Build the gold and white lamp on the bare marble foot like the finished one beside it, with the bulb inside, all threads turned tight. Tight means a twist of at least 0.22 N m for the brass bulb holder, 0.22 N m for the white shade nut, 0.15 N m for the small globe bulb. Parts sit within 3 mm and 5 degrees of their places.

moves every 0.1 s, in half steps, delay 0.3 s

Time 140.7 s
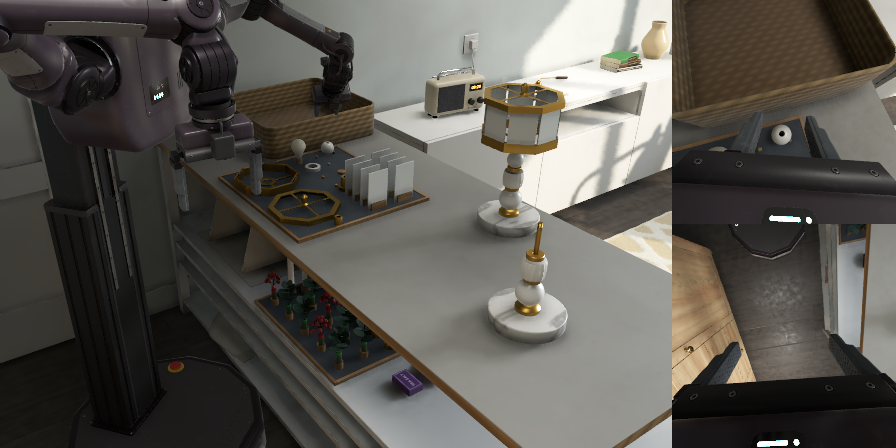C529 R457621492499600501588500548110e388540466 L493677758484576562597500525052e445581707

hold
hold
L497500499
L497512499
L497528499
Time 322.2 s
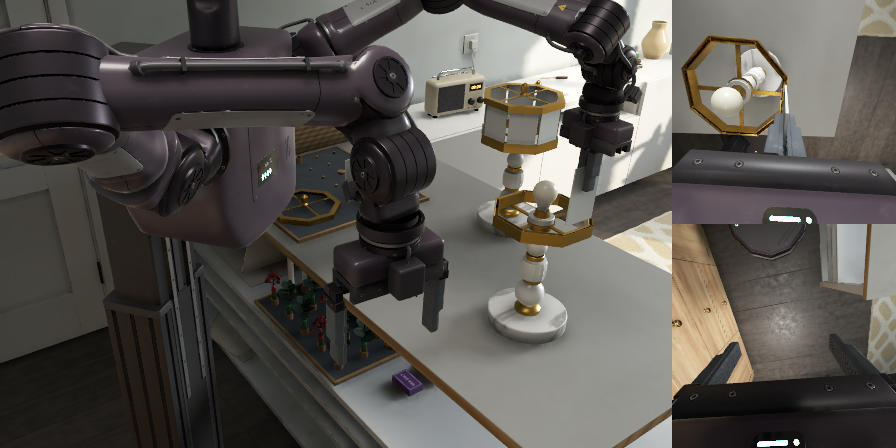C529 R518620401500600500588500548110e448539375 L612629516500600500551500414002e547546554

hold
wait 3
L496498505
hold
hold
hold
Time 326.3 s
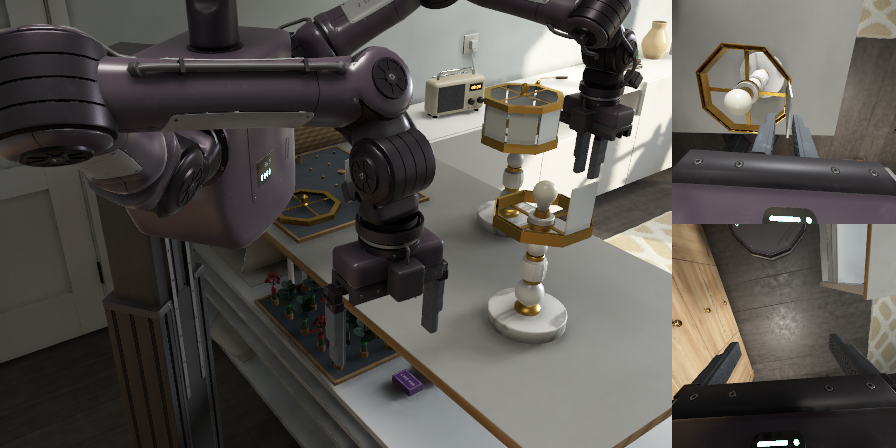C529 R517621401500600500588500548110e448539375 L612622521500600500551500414020e545544556

L486534626496498480500e449552625
L478542619495498478500e439578626
L468548610494498476500e424600620
L457554601495498478500
L446562593496498480500
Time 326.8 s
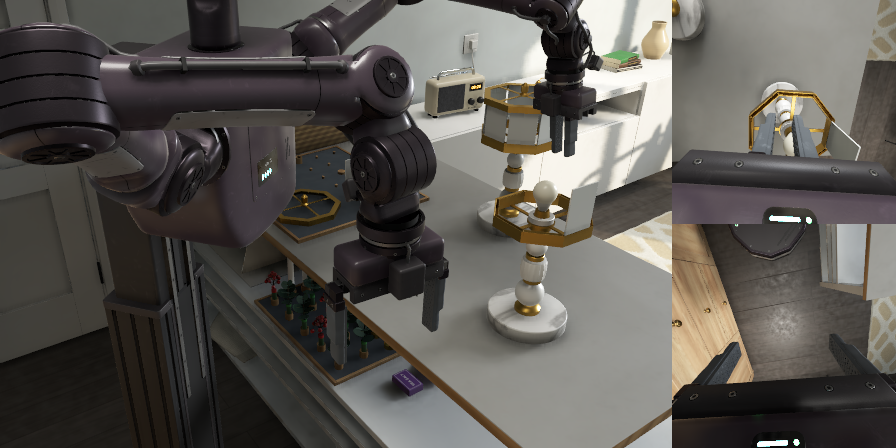C529 R518620401500600500588500548110e448539375 L611627554514599496551489415020e534550588

L436568584495498482500
L428568582496498488500e393608542
L425566584499498494500e395562525
L421564597e399536516
L423556598502498504500
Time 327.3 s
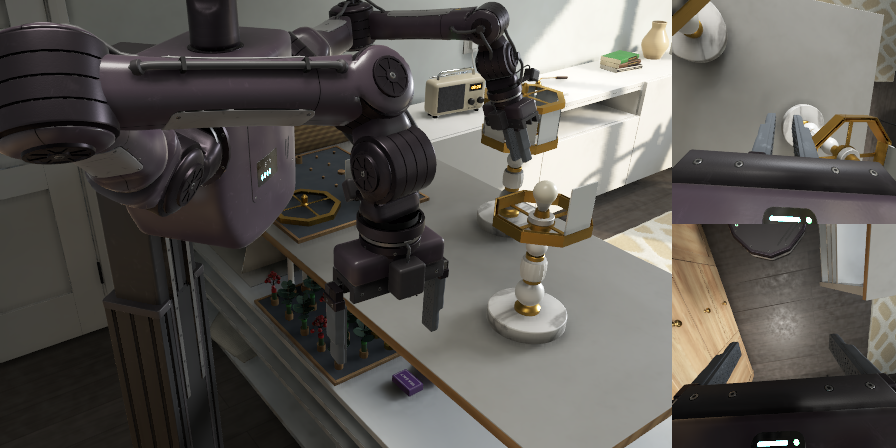C529 R518620401500600500588500548110e448539375 L599643582534594491549474416020e507582615

L426552599501498511500
L432548605501498515500e465488503
L434542610503498519500e487468505
L436536614505498522500e507460505
L439532615508498523500e525456505
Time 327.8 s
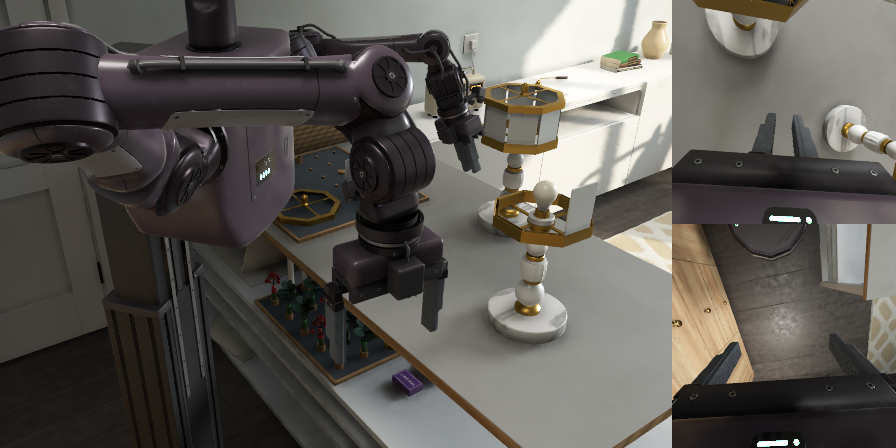C529 R517620401500600500588500548110e448539375 L578660608533594492550475417020e482594619

L442530615508498523500e540460503
L445526618507498521500e552476499
Re502504499 L448526619506498520500e562492494
L452526612504498516500
L458526600504498512500
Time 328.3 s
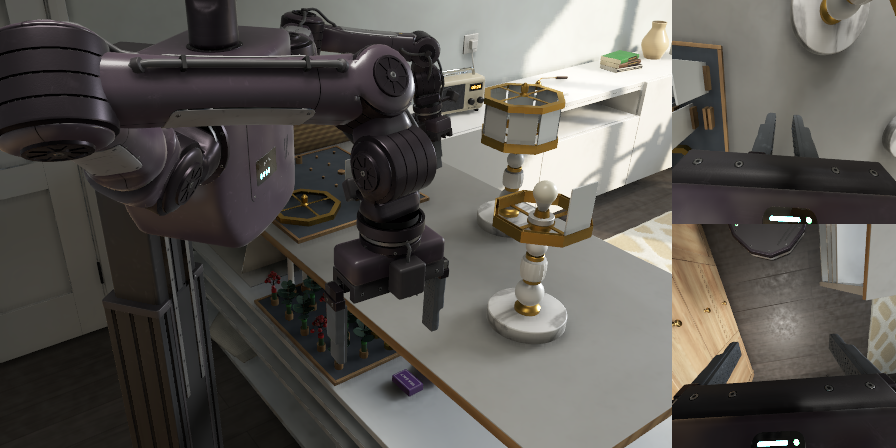C529 R518620401500600500588500548110e449539375 L561671640514599496555489417020e484583620

L468520581503500505500
L478518553
L488512529503500501500
L493504513
hold
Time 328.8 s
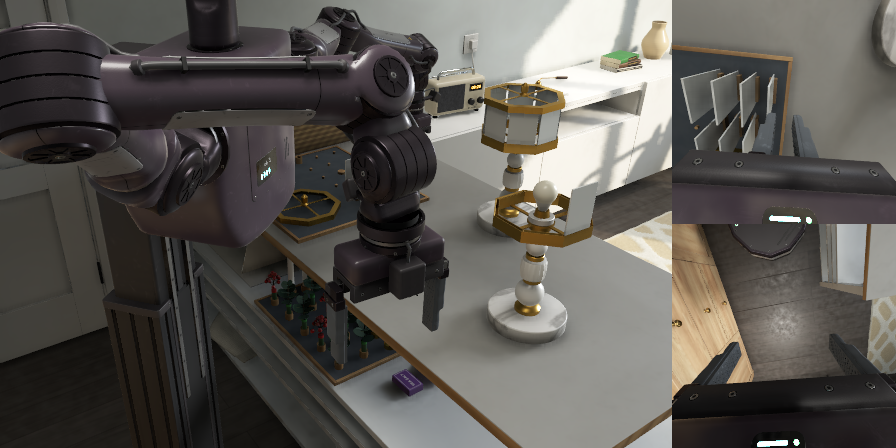C529 R518620401500600500588500548110e449540375 L550678669500600499556499417020e503583616

hold
L498498496
hold
L498504496
L498520496
